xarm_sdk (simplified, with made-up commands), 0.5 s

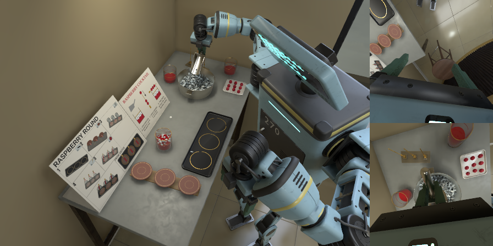R 47 -732 1079, -22 -18 -96, -67 75 1, 15. L 440 180 1248, 0 0 -100, 1 100 0, 110. Base. Camera 748 464 1970, -30 -61 -74, -90 44 1
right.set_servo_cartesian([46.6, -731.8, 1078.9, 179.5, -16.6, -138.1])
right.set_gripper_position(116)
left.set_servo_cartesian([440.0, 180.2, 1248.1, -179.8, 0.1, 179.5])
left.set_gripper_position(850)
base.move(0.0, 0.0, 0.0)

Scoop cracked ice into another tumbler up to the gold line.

right.set_servo_cartesian([27.9, -749.6, 1042.2, 179.4, -20.4, -138.1])
right.set_gripper_position(0)
left.set_servo_cartesian([439.9, 180.3, 1248.1, -179.8, 0.1, 179.5])
